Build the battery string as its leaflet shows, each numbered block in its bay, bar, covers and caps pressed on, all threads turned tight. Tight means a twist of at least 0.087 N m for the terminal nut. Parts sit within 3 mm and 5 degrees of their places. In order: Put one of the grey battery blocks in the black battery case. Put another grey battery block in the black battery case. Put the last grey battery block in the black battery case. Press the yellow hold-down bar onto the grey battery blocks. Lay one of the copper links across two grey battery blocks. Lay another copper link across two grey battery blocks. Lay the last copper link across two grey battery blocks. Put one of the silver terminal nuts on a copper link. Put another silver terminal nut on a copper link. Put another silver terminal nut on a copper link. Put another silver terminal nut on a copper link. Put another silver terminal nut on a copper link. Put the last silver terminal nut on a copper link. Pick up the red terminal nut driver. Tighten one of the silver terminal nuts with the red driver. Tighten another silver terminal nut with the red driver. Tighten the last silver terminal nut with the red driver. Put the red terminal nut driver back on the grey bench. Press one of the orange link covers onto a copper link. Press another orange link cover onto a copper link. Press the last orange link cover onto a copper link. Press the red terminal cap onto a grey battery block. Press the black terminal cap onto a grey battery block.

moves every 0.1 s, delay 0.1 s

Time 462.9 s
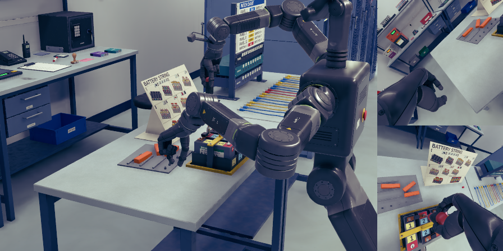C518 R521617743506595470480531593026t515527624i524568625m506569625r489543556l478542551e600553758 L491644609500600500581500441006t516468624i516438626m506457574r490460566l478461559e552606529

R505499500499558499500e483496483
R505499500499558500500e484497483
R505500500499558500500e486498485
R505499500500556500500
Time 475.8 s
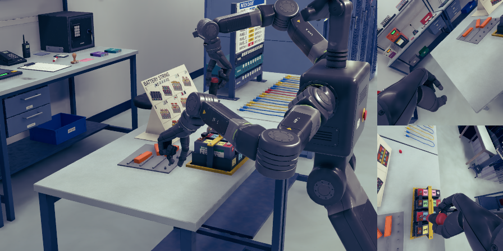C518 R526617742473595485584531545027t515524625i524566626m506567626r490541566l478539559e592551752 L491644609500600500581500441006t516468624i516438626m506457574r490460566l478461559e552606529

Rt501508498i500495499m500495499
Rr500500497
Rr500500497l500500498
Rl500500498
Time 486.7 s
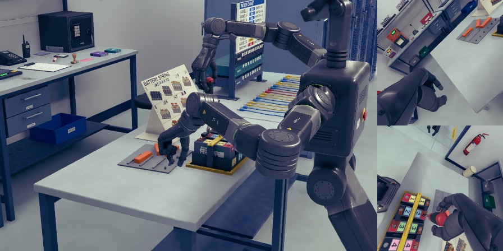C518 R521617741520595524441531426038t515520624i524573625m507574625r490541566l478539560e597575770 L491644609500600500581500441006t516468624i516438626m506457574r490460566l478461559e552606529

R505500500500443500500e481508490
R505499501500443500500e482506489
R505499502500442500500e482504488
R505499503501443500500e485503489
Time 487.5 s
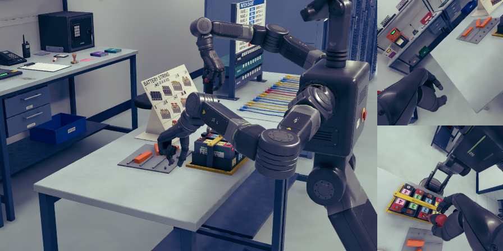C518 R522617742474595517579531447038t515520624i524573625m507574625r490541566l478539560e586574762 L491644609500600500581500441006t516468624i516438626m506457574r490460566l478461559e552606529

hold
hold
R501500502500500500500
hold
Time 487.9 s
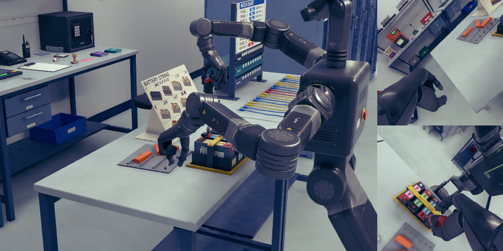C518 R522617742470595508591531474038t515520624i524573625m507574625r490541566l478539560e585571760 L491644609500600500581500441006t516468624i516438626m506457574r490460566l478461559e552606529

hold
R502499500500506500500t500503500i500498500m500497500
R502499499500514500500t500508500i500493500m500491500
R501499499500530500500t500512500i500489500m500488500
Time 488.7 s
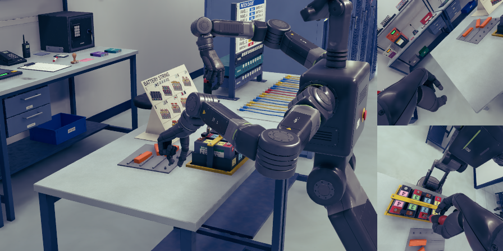C518 R522617741480595524561531427025t516528624i523566625m507569625r490541566l479539559e587571762 L491644609500600500581500441006t516468624i516438626m506457574r490460566l478461559e552606529

R498499499500554501500t502526490i499490497m499479492r500500497e517492509
R498499500500555501500t500525490m499478492l501500497
R498499501500554501500t500526490i499491498m500478492r500500497e519488507
R498499502500555500500t500528489i499492498m500477492r499500497l500500498
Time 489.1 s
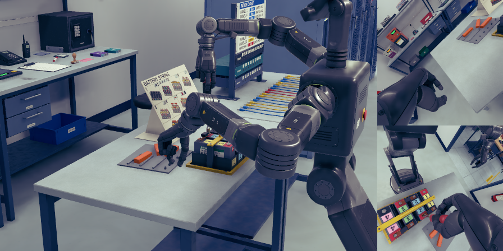C518 R522617741503595531490531405017t517532623i523559622m505569625r491540562l479539556e594569765 L491644609500600500581500441006t516468624i516438626m506457574r490460566l478461559e552606529

R498499503500554500500t500529488m500477491l500500498e518483501
R498499503500555500500i499492498m500476491r500501497l500500498
R499499504501555500500e515476494
R501500504501554500500t501530487m500475490r500501498l500501498
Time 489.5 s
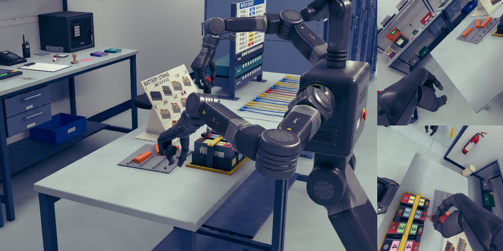C518 R521617741524595518425531441016t516532623i523557623m505569626r490540559l479539553e601562766 L491644609500600500581500441006t516468624i516438626m506457574r490460566l478461559e552606529

R502500505500554500500e508483493
R502500505500555499500t503528488i499496498m498479492r499501499e503493496
R502500505500555498500t504527490i499497499m497480493l500501499e498496495
R503500505500555498500t504525491i499498499r500501499e494494492
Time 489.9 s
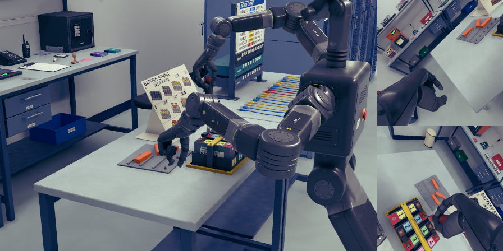C518 R521617741529595495405530511017t513531623i523556623m508570626r490541557l479540551e605555764 L491644609500600500581500441006t516468624i516438626m506457574r490460566l478461559e552606529

R503500504500551498500t504524491m498481493r500501499e492493490
R503500503500534499500t505523491i500498499l500501500e493495493
Rt502507497i500496499m500495499
Rt499485506i501505503m501507505r500498507l501498506
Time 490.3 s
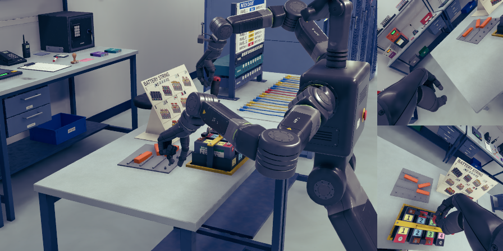C518 R521617742521595478433531568000t516548619i522557623m506554620r490543556l478541551e603553761 L491644609500600500581500441006t516468624i516438626m506457574r490460566l478461559e552606529

hold
hold
Ri501501500r500500502l500500502
R501499500500501500500t500498500r500500502l500500502
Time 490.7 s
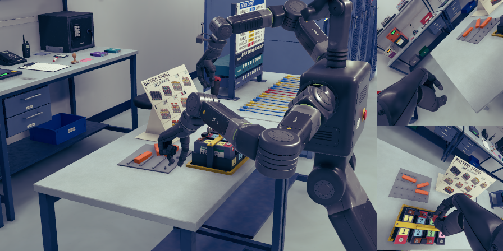C518 R521617742521595477434531569012t515534624i523561626m507561625r490541562l479539556e603553761 L491644609500600500581500441006t516468624i516438626m506457574r490460566l478461559e552606529

Rr500500502
R501499501500500500500r500500502l500500502
Rt500498500i500502500m500502500r500500502
Rt500493500i500508500m500508500
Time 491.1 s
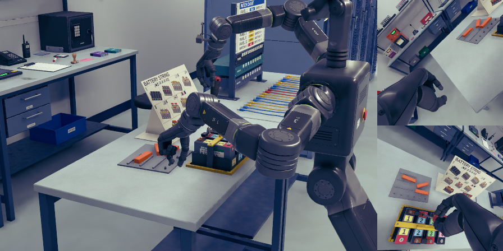C518 R521617742521595477435531569014t515532624i524561625m507561625r490541565l478539559e602553761 L491644609500600500581500441006t516468624i516438626m506457574r490460566l478461559e552606529

R501500501t500487500i500513500m500513500
Rt500484500i500516500m500516500
Rt500483500i500516500m500516500
hold
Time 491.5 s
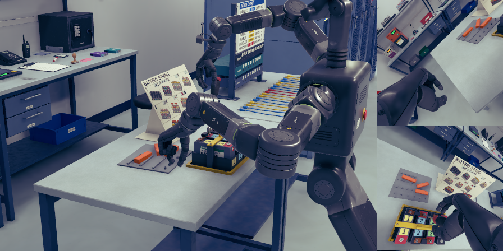C518 R521617742521595477434531569043t515518624i524576626m507576626r490541566l478539559e602553761 L491644609500600500581500441006t516468624i516438626m506457574r490460566l478461559e552606529

hold
hold
hold
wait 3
R505500505
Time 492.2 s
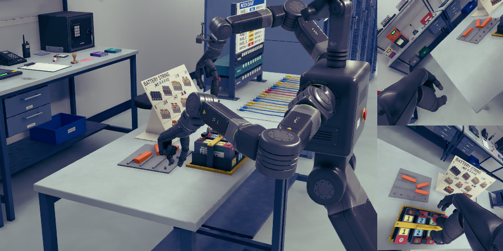C518 R521617742521595477434531569060t515509624i524584625m507584625r490541566l478539559e602553761 L491644609500600500581500441006t516468624i516438626m506457574r490460566l478461559e552606529

R509500509
R512500511
R512501511
R511501511
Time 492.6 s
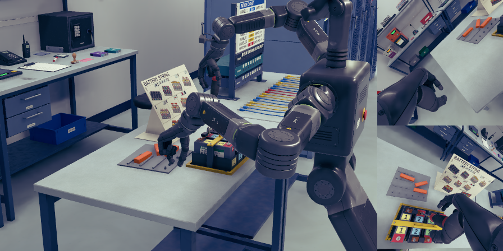C518 R524618745521595477434531569060t515509624i524584625m507584625r490541566l478539559e605554763 L491644609500600500581500441006t516468624i516438626m506457574r490460566l478461559e552606529

R509501509
R505500505e504505505
hold
R501499501
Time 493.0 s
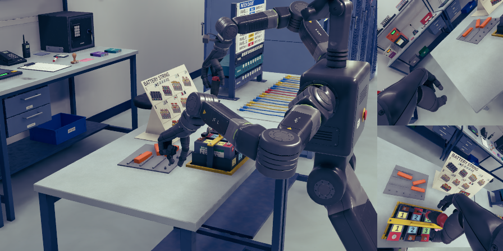C518 R527618748521595477434531569060t515509624i524584625m507584625r490541566l478539559e609555766 L491644609500600500581500441006t516468624i516438626m506457574r490460566l478461559e552606529

hold
hold
R501500501
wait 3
Rt500504500i500498500m500498500
Rt500510500i500492500m500492500
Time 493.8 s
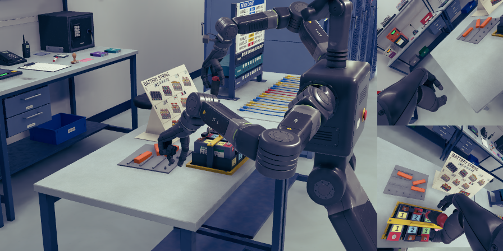C518 R527618748521595477434531569060t515509624i524584625m507584625r490541566l478539559e609556766 L491644609500600500581500441006t516468624i516438626m506457574r490460566l478461559e552606529

Rt500513500i500488500m500488500
Rt500512500i500488500m500488500
Rt500510500i500487500m500488500
Rt500509500i500489500m500488500
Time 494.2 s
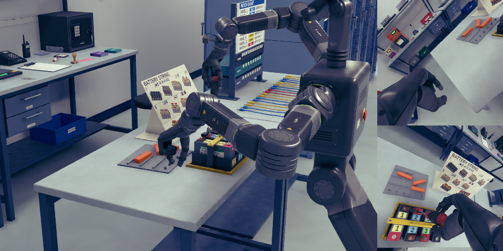C518 R527618748521595477434531569034t515523624i524571626m507571626r490541566l478539559e609556766 L491644609500600500581500441006t516468624i516438626m506457574r490460566l478461559e552606529

Rt500503500i499499500m500494500
Rt500502499i499498499m499499499
Rt501508498i499496499m499499498r500500498l501500499
Rt501506498i500496499r500500497l501500497
hold
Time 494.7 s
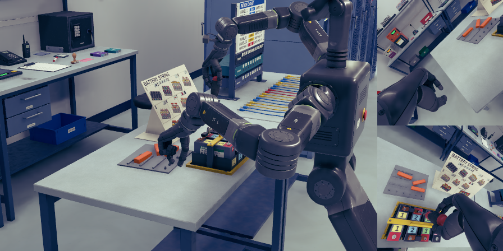C518 R527618748521595477434531569028t515524624i524567626m506567625r490541565l479539559e609555766 L491644609500600500581500441006t516468624i516438626m506457574r490460566l478461559e552606529

Rt500505499i499496499r500500497
Rr500500497l500500498
hold
Rr500501498l500501498
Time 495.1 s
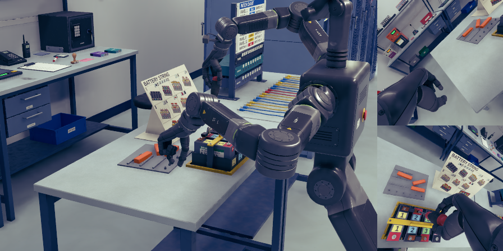C518 R527618748521595477434531569028t515524624i524567626m506566625r490540561l479540556e609556766 L491644609500600500581500441006t516468624i516438626m506457574r490460566l478461559e552606529

Rt500506499
R499499499r500501498l500501499
R496498497
R495498495l500500499
R495499495
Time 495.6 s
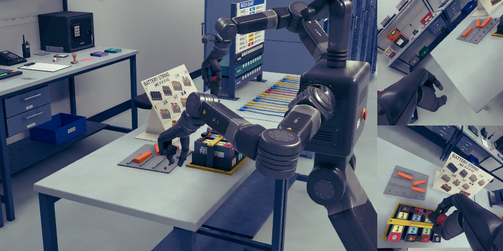C518 R526618747521595477434531569028t515524624i524567626m506566625r490541559l478541554e608555765 L491644609500600500581500441006t516468624i516438626m506457574r490460566l478461559e552606529

R495499494t500506499i500495499
R495499495
R495499495500500500500t500507499
R495499495i499496499r500501499
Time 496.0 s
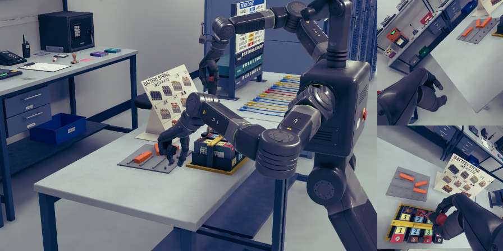C518 R523618745521595478434531569028t514524624i524567626m506566625r490541559l478541553e605555764 L491644609500600500581500441006t516468624i516438626m506457574r490460566l478461559e552606529

R495499495
R496498496l500501499
R498498497500500500500
R500499499
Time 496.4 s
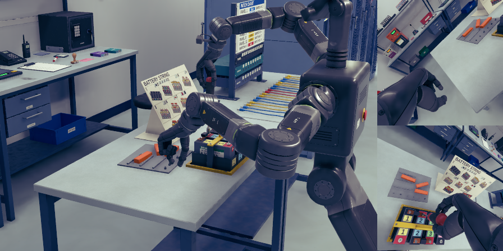C518 R521618742521595478434531569027t514524624i524567626m506567625r490542558l478541553e602555762 L491644609500600500581500441006t516468624i516438626m506457574r490460566l478461559e552606529

hold
Rt500504499i499497499
Rr500500501l501499501
R501499501
Rt500505499
hold
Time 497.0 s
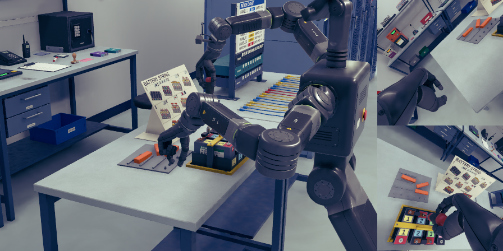C518 R520618742521595478434531569028t514524624i524567625m506567625r490542559l479541553e602555762 L491644609500600500581500441006t516468624i516438626m506457574r490460566l478461559e552606529

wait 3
R501499501500498500500t500503500i500498500m500499500
R501499501500495500500t500501500i500499500m500499500
R501499501500490500500t500499500i500501500m500501500
R501499500500483500500t500498500i500502500m500502500
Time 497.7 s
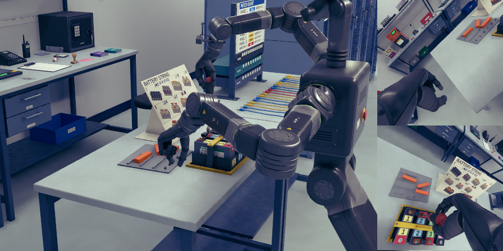C518 R520617742522595479432531567028t514524625i524567626m506567625r490542559l479541553e602555762 L491644609500600500581500441006t516468624i516438626m506457574r490460566l478461559e552606529

R501499498500468500500t499498500i500502500m500503500e504509509
R501499498500454500500t500497500i500503500m500503500
R501499498499447500500t500497500i500503500m500503500
R501500498499445500500e499521512
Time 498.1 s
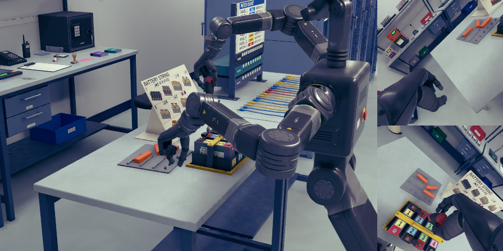C518 R521617741529595490411531533034t514521625i524570626m506570625r490542559l479541553e603559766 L491644609500600500581500441006t516468624i516438626m506457574r490460566l478461559e552606529

R502499498500445501500t500500499i500503500m500502500r500500502l500500502
R503498497500444501500t500501500r500498503
R504499498500445500500r500499504l500500503e489517502
R504499498500445500500m500501500r500499504e486514498
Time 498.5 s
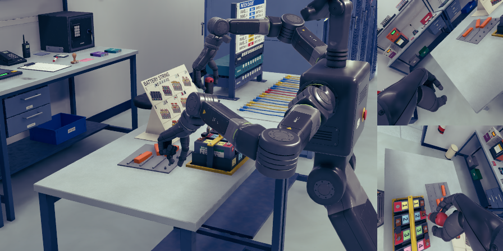C518 R521617741527595514415531458038t514520624i524573626m506572625r490542560l479540555e601568770 L491644609500600500581500441006t516468624i516438626m506457574r490460566l478461559e552606529

R505499499500445500500r500499503e484513496
R505500500500446500500r499500502l500500502e483512494
R505499501500445500500r500500502e482510492
R505499501500445500500e482507490
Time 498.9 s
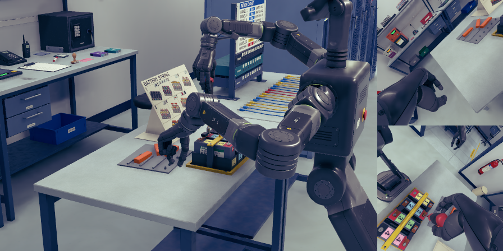C518 R522617741509595529470531410038t514520625i524574626m506573625r490540564l479540557e595574768 L491644609500600500581500441006t516468624i516438626m506457574r490460566l478461559e552606529

R504499502500445500500r500500501l500499501e483505489
R504500502500445500500e484504489
R504500503500445500500e487502490
R504499504501446500500l501499501e491491489
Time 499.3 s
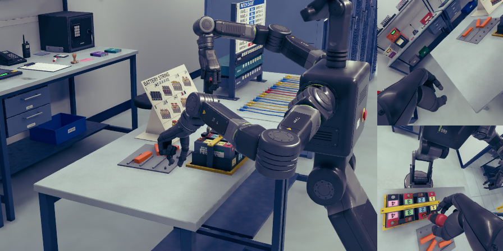C518 R522617741485595527544531416038t514520625i524574626m506573625r490540566l478540559e588576764 L491644609500600500581500441006t516468624i516438626m506457574r490460566l478461559e552606529

R503499504501444500500e495483488
R503499504500448500500e497486491
R502499502500467500500
R501499501500488500500
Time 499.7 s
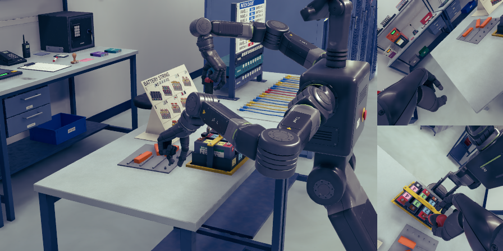C518 R522617742470595509591531471038t514520625i524574626m506573625r490540566l479539560e585572760 L491644609500600500581500441006t516468624i516438626m506457574r490460566l478461559e552606529

R501499501
hold
hold
hold
R501499500500506500500t501506500i500493500m501495500
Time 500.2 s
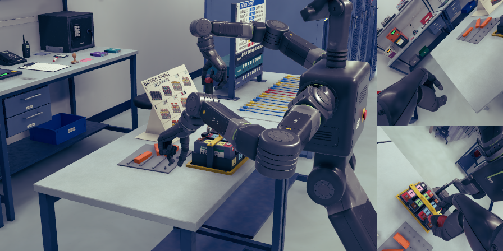C518 R522617742470595506593531481038t514520625i524574626m506573625r490540566l479539560e585572760 L491644609500600500581500441006t516468624i516438626m506457574r490460566l478461559e552606529

R501499500500514500500t501512500i500488500m501489500e501497499
R501499498500532500500t501505499i500497499m500498499e504491499
R501499498500549500500t501514496i499496498m499495498r500500498l500501498e508490502
R500500498500557500500t502525491i498493496m499490495r500500497l500500497
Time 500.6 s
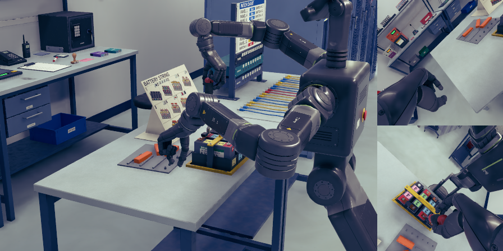C518 R522617742472595513586531460027t515525625i524565626m507569626r490540566l479539560e586570760 L491644609500600500581500441006t516468624i516438626m506457574r490460566l478461559e552606529

R499499498500559500500t503529489i498487496m499484494
R498499498500560501500t502523491m499483493r500500497l501500497
R498499499500560501500t502516493i499491498m500489497r500500497e518494510
R498499500499560501500i499490497m500495499r500500497l501501498
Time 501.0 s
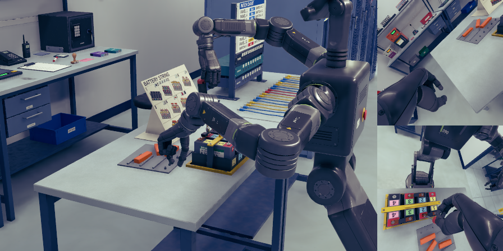C518 R522617741491595530528531409000t517549617i522558622m505556620r490540563l479539556e590569763 L491644609500600500581500441006t516468624i516438626m506457574r490460566l478461559e552606529

R498498500499556501500t498483508i502504503m501507506r500500504l500500504e518487506
R499498501499534500500t499491505i501502501m500505504r500500504l500500504
R501499501499512500500t498484506i501504502m501507504r500500502l500499503
Rr500500502l500500502
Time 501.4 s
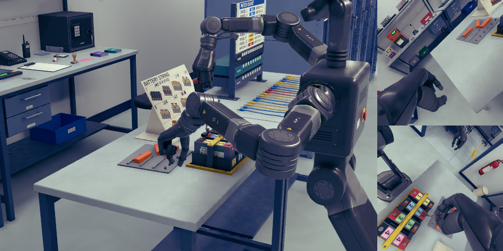C518 R522617741513595528460531414003t516541622i523559624m506558624r490540564l479539558e597565765 L491644609500600500581500441006t516468624i516438626m506457574r490460566l478461559e552606529

R501500501l500500501
R501499501500500500500
hold
hold
hold
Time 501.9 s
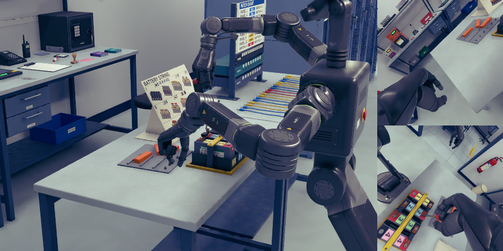C518 R522617741514595527459531414014t515533624i524562625m507561625r490540566l479539560e597565766 L491644609500600500581500441006t516468624i516438626m506457574r490460566l478461559e552606529

hold
Rt500499500
Rt500493500i500506500m500506500
Rt500488500i500511500m500512500
Rt500484500i500516500m500516500
Rt500483500i500517500m500517500
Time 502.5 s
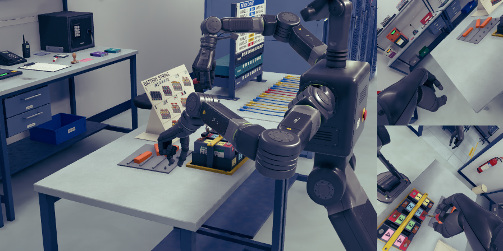C518 R522617741514595527459531414025t515527624i524567625m507567625r490540566l479539560e597565766 L491644609500600500581500441006t516468624i516438626m506457574r490460566l478461559e552606529

hold
Rt500493500
hold
hold
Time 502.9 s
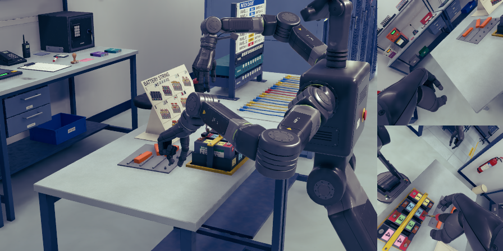C518 R522617741514595527459531414058t515510625i524583626m507584625r490540566l479539560e597565766 L491644609500600500581500441006t516468624i516438626m506457574r490460566l478461559e552606529

hold
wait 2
R494500501
R487501500
R483502499
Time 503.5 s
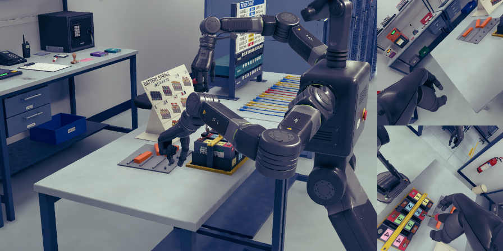C518 R520617741514595527459531414060t515509625i524584625m507584625r490540566l479539560e596565765 L491644609500600500581500441006t516468624i516438626m506457574r490460566l478461559e552606529

R483501500
R483501500
R485500500
R492500500501500501500
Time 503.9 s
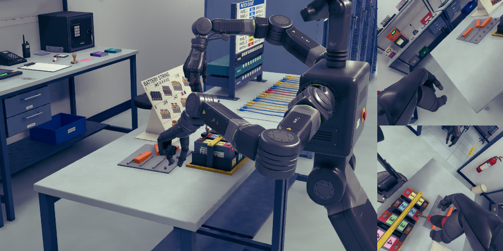C518 R512618740514595527459531414060t515509625i524584625m507584625r490540566l479539560e589567761 L491644609500600500581500441006t516468624i516438626m506457574r490460566l478461559e552606529

hold
hold
hold
hold
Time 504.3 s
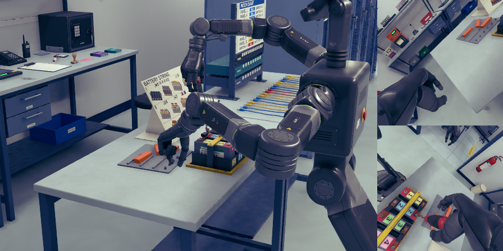C518 R511618740513595528459531414060t515509625i524584625m507584625r490540566l479539560e587568760 L491644609500600500581500441006t516468624i516438626m506457574r490460566l478461559e552606529

R501499501
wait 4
R500500504
R499500506499500500500
R499500505
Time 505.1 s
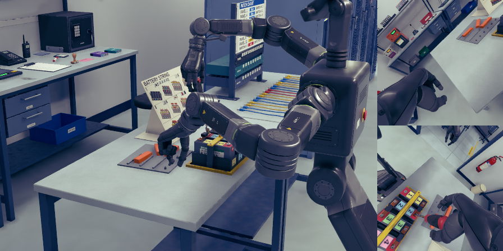C518 R510618741513595528459531414060t515509625i524584625m507584625r490540566l479539560e587568760 L491644609500600500581500441006t516468624i516438626m506457574r490460566l478461559e552606529

hold
hold
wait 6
Rt500506500i500495500m500495500
Rt500512500i500490500m500489500
